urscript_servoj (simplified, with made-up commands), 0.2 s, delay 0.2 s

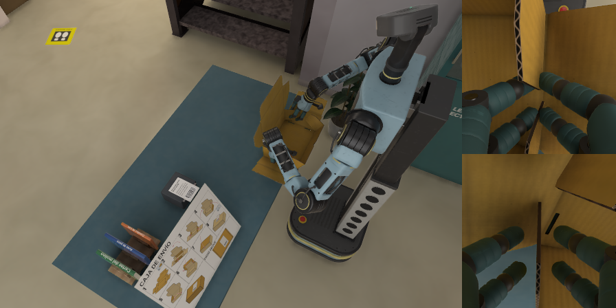R joints 13 46 -56 122 21 -72 -46, 375 -129 832, 35 14 -93, -33 95 2, 24, tips 18 -20 131, 19 20 131, -19 20 131, -19 -20 131. L joints 8 36 -37 112 50 -93 -46, 328 143 828, -17 -22 -96, -3 98 -21, 0, tips 19 6 130, 19 -8 130, -19 -7 131, -19 7 131. Torso joints 777. Base. Camera 108 932 2121, 29 -46 -84, -88 -48 -4
right: servoj([0.2243, 0.7974, -0.9718, 2.1314, 0.3652, -1.2502, -0.8020])
right: rq_move(200)
right: set_thumb([0.018, -0.020, 0.131])
right: set_index([0.019, 0.020, 0.131])
right: set_middle([-0.019, 0.020, 0.131])
right: set_ring([-0.019, -0.020, 0.131])
left: servoj([0.1463, 0.6306, -0.6422, 1.9522, 0.8648, -1.6246, -0.8017])
left: rq_move(255)
left: set_thumb([0.019, 0.006, 0.130])
left: set_index([0.019, -0.008, 0.130])
left: set_middle([-0.019, -0.007, 0.131])
left: set_ring([-0.019, 0.007, 0.131])
set_torso([0.777])
set_base([0.000, 0.000, 0.0000])

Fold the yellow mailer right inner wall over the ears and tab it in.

right: servoj([0.2224, 0.8621, -0.9382, 2.2690, 0.4053, -1.3301, -0.7736])
right: rq_move(201)
right: set_thumb([0.018, -0.021, 0.131])
left: servoj([0.1456, 0.6311, -0.6413, 1.9524, 0.8662, -1.6238, -0.8023])
left: set_thumb([0.019, -0.005, 0.124])
left: set_index([0.019, 0.010, 0.121])
left: set_middle([-0.019, 0.013, 0.120])
left: set_ring([-0.019, -0.014, 0.120])
